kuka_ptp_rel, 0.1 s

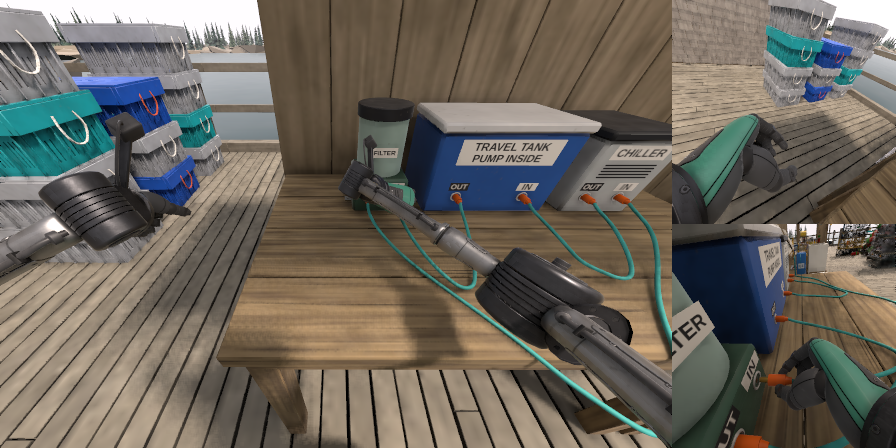R joints 75 11 -62 63 4 -106 147, 700 -172 66, 65 -13 -75, -19 -98 1, 3, tips 12 35 124, 16 62 125, 6 45 62, -10 43 56, -22 41 51. L joints 46 68 -31 135 24 -100 137, 520 317 167, 73 -14 -67, -18 -98 1, 16, tips 15 -25 124, 16 -69 125, 6 -43 74, -10 -41 66, -21 -39 59. Torso joints 212. Base. Head 0 30. Camera 163 0 422, 78 0 -63, 0 -100 0

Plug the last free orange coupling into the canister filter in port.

R: PTP_REL {A1 0.27, A2 -0.39, A3 0.05, A4 -0.95, A5 -0.04, A6 0.48, A7 -0.15}
R: GRIP(0.0)
L: GRIP(15.9)
